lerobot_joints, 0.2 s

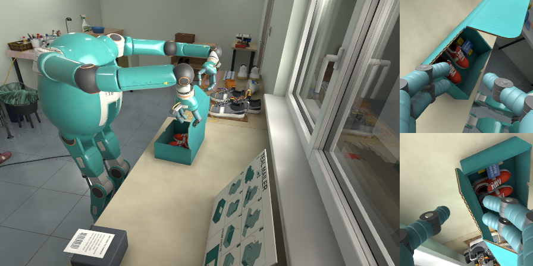R joints 90 50 -66 53 110 -87 -137, 602 -198 1030, 0 40 -92, -94 31 14, 38, tips 0 -28 146, 12 27 147, -12 27 147. L joints 76 58 -54 59 -48 84 -122, 564 200 1047, -5 -78 -62, -71 -41 58, 38, tips 0 28 146, 12 -27 147, -12 -26 147. Torso joints 485. Base. Camera 842 -1039 1476, -19 85 -49, 96 26 6
{"right_j1.pos": 89.7, "right_j2.pos": 49.5, "right_j3.pos": -65.6, "right_j4.pos": 53.1, "right_j5.pos": 110.3, "right_j6.pos": -87.1, "right_j7.pos": -137.3, "right_grip.pos": 30, "right_thumb_x.pos": 0.0, "right_thumb_y.pos": -28.2, "right_thumb_z.pos": 145.6, "right_index_x.pos": 11.5, "right_index_y.pos": 27.3, "right_index_z.pos": 146.6, "right_middle_x.pos": -11.5, "right_middle_y.pos": 26.7, "right_middle_z.pos": 146.6, "left_j1.pos": 76.1, "left_j2.pos": 57.5, "left_j3.pos": -54.4, "left_j4.pos": 58.6, "left_j5.pos": -47.7, "left_j6.pos": 84.0, "left_j7.pos": -121.8, "left_grip.pos": 30, "left_thumb_x.pos": 0.0, "left_thumb_y.pos": 28.4, "left_thumb_z.pos": 145.8, "left_index_x.pos": 11.5, "left_index_y.pos": -26.8, "left_index_z.pos": 146.5, "left_middle_x.pos": -11.5, "left_middle_y.pos": -26.3, "left_middle_z.pos": 146.9, "t1.pos": 485.0, "forward.pos": 0.0, "left.pos": 0.0, "turn_left.pos": 0.0}

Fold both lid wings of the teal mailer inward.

{"right_j1.pos": 89.7, "right_j2.pos": 49.5, "right_j3.pos": -65.6, "right_j4.pos": 53.0, "right_j5.pos": 110.4, "right_j6.pos": -87.2, "right_j7.pos": -137.3, "right_grip.pos": 30, "right_thumb_x.pos": 0.0, "right_thumb_y.pos": -27.5, "right_thumb_z.pos": 146.0, "right_index_x.pos": 11.5, "right_index_y.pos": 26.4, "right_index_z.pos": 146.6, "right_middle_x.pos": -11.5, "right_middle_y.pos": 26.9, "right_middle_z.pos": 146.7, "left_j1.pos": 80.0, "left_j2.pos": 55.9, "left_j3.pos": -56.6, "left_j4.pos": 56.4, "left_j5.pos": -53.0, "left_j6.pos": 86.8, "left_j7.pos": -126.8, "left_grip.pos": 30, "left_thumb_x.pos": 0.0, "left_thumb_y.pos": 28.6, "left_thumb_z.pos": 145.2, "left_index_x.pos": 11.5, "left_index_y.pos": -26.4, "left_index_z.pos": 146.1, "left_middle_x.pos": -11.5, "left_middle_y.pos": -26.6, "left_middle_z.pos": 146.9, "t1.pos": 485.0, "forward.pos": 0.0, "left.pos": 0.0, "turn_left.pos": 0.0}
